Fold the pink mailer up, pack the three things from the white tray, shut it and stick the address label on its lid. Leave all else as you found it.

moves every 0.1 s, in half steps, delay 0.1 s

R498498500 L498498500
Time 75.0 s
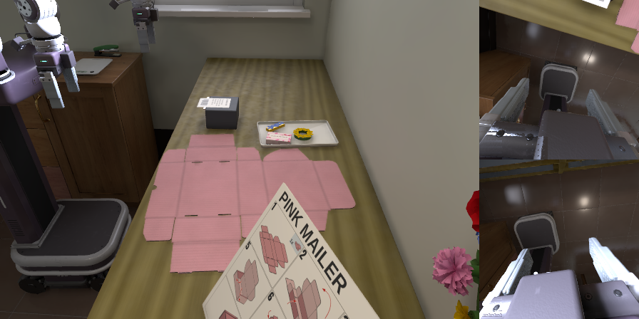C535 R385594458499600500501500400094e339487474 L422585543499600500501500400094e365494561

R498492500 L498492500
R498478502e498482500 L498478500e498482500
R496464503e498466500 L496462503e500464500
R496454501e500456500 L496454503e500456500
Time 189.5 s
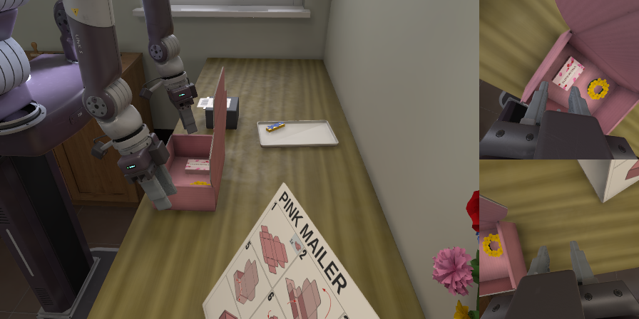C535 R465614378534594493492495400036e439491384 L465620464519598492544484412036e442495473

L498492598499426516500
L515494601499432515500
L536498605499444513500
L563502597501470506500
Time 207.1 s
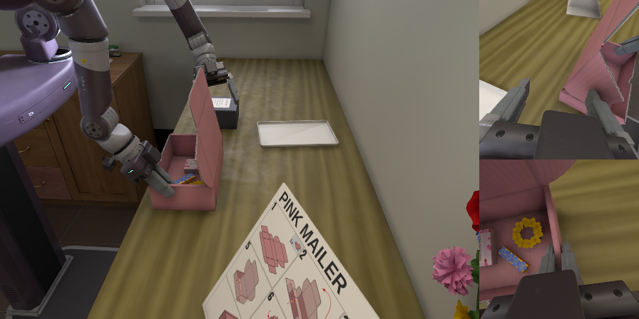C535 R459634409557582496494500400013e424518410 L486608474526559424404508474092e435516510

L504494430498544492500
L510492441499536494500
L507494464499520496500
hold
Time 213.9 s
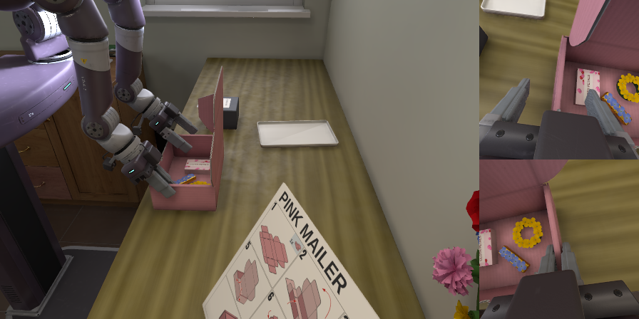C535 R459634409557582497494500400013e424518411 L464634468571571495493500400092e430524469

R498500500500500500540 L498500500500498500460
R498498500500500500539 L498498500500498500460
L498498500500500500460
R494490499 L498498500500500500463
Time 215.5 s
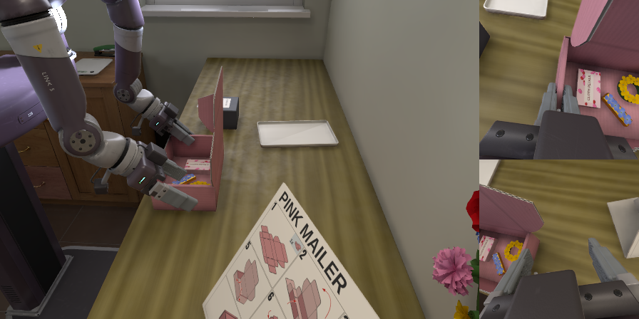C535 R477611383565571526536501407092e417505376 L464634469571571497495500400013e430524468

R593486474503476493500
R588486481503476493500
R566490515501482494500
R536492546501488496500
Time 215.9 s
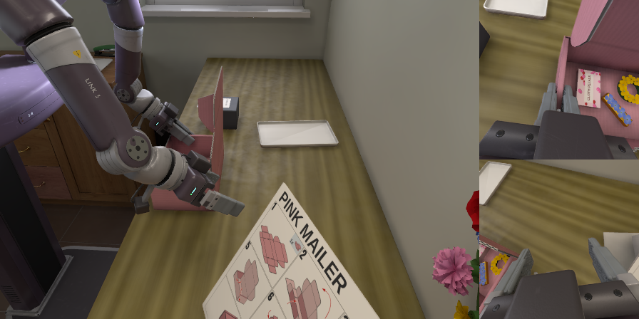C535 R497609376562568539553501415092e424513370 L464634469571571497495500400013e430524468

R486494548501486496500
R442496533501478494500
R425500532502470491500
R429504542504462491500
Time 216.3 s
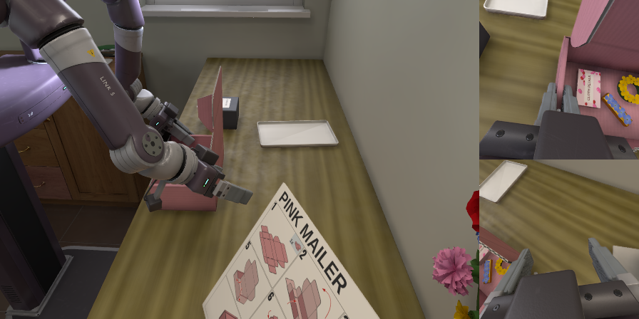C535 R496608384559566547563499422091e424513372 L464634469571571497495500400013e430524468

R444506553504456489500
R461504559502454489500
R475500565502452491500
R484498571502452491500
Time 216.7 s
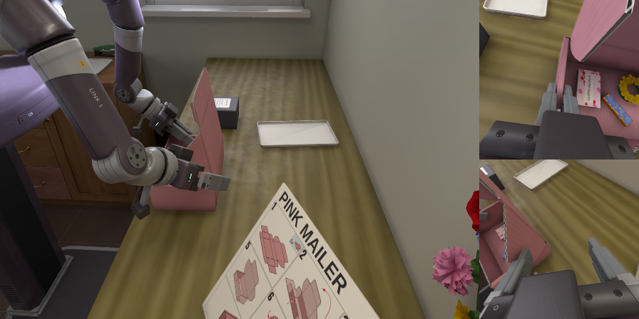C535 R484609394546561565584494446091e424515370 L464634469571571497495501400013e430524468

R495498575502452491500
R504496575500454492500
R513494569501458494500
R516494558501464494500
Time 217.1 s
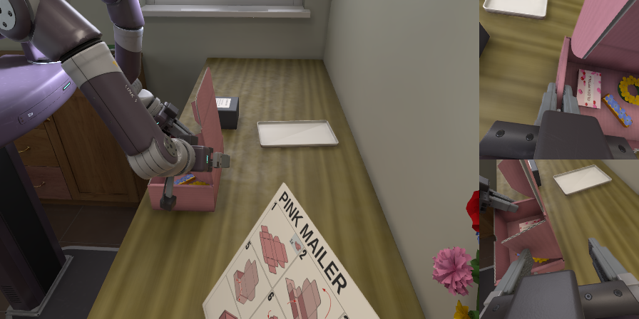C535 R482609407526558577596489475091e429520376 L464634468571571496495501400013e430524468

R511496534501478496500
hold
hold
hold
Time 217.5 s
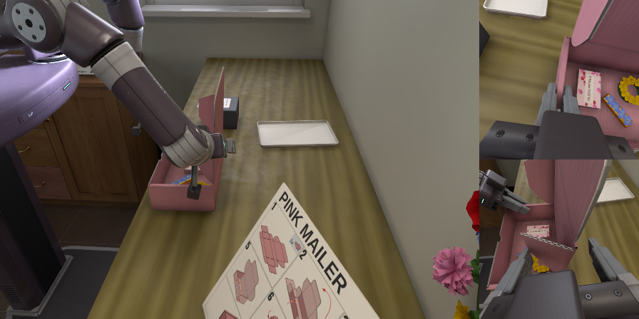C535 R485608417510557581599486497092e433525380 L464634468571571497495500400013e430524468

R500498502
hold
R503498504
hold
hold
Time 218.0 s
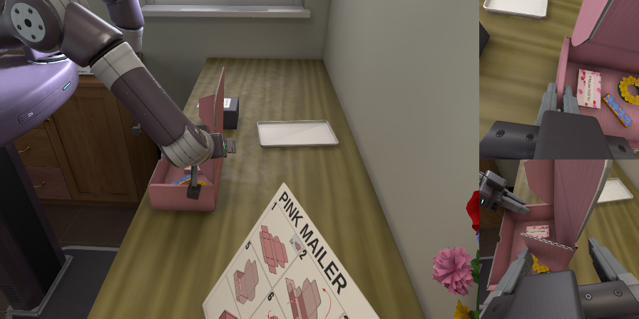C535 R485608417511557582599486497092e433525380 L464634468571571497495500400013e430524468

hold
R500498502500500500460
R500498502500500500460
R500500502500500500460
R500500502500502500460
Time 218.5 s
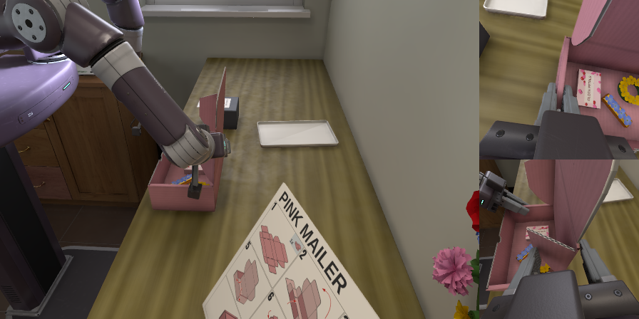C535 R485608417511557582599486497065e433525380 L464634468571571497495500400013e430524468

R500500502500502500460
hold
R506498501
hold
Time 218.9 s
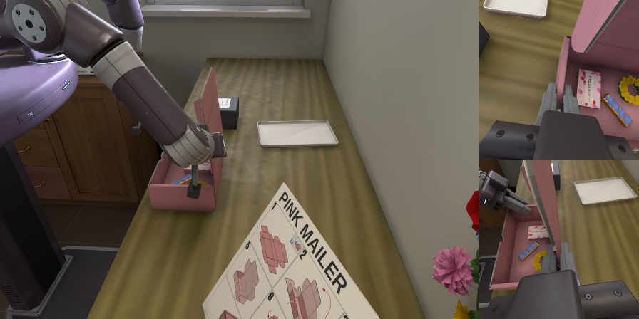C535 R484608417508557582599488499008e433525380 L464634468571571497495500400013e430524468

R502498502
R494500501
R490500502
hold
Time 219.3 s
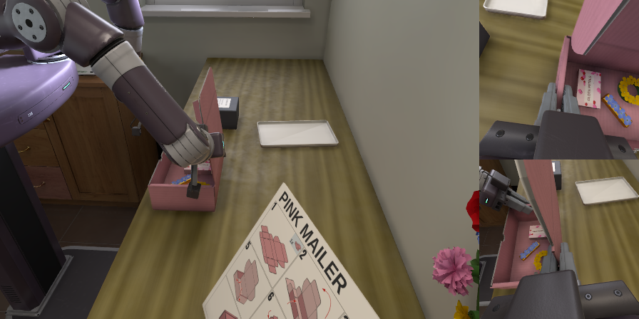C535 R483608417508558581599487499007e432524381 L464634468571571497495500400013e430524468

hold
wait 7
R502500502502506498540
R503500504502506498540
R503500504504504497540
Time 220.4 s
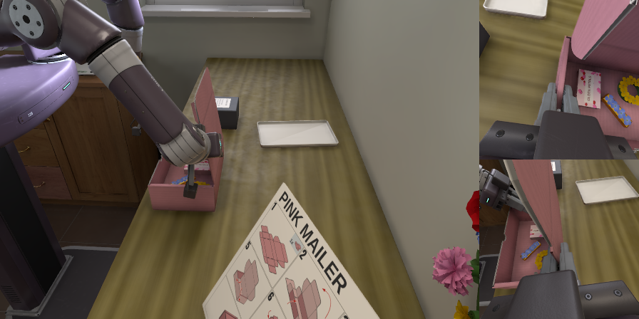C535 R482608417509558581599487499007e432524381 L464634468571571496495500400013e430524468

R503500504504504497540
R502500502502506498540
R500498502502504498540
R500496502502502498539
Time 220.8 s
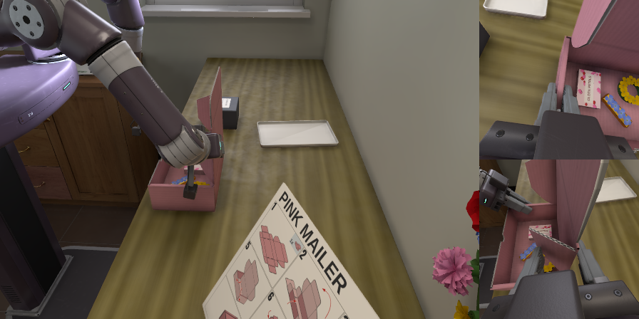C535 R483608417510557581599486497068e432524380 L464634468571571497495500400013e430524468

hold
hold
hold
R498500482498510502500
R495502446499530506500
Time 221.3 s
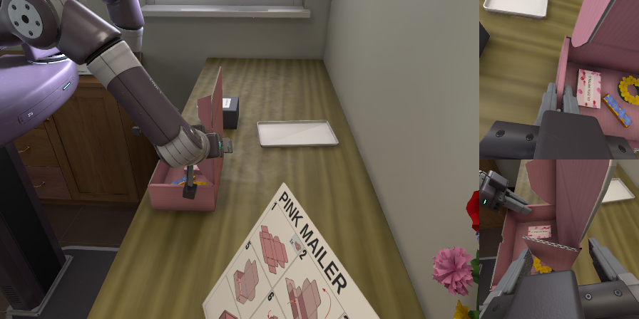C535 R483608417511557582599486496092e432523380 L464634468571571497495500400013e430524468

R484496424496540501500
R471488420488536490500
R457474442476526474500
R445456471461516459500
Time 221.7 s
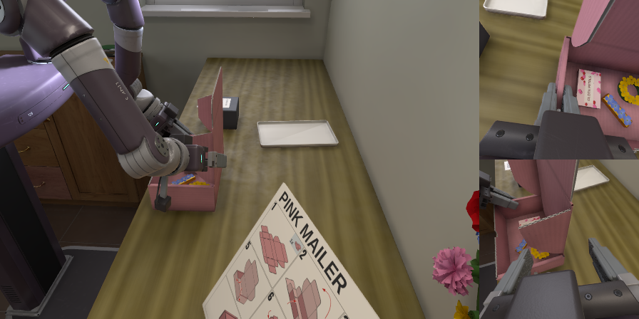C535 R480607403532559574595484472092e425515373 L464634468571571497495500400013e430524468

R442442498447510454500
R448430515442510459500
R461424529442512469500
R478420541449514480500e399424593
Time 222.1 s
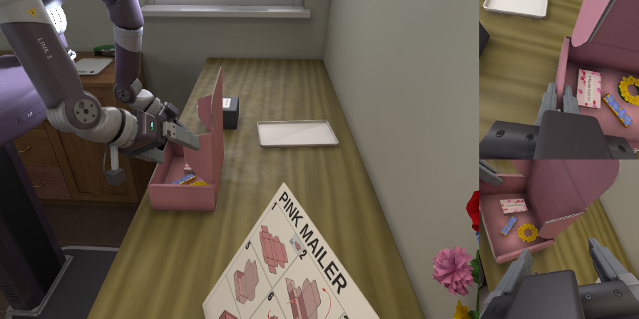C535 R468595399559566546580445475092e407494382 L464634468571571497495500400013e430524468

R491424547459514488500e410440578
R502430547467512491500e420464558
R508440547476510493500
R521450559486502501500
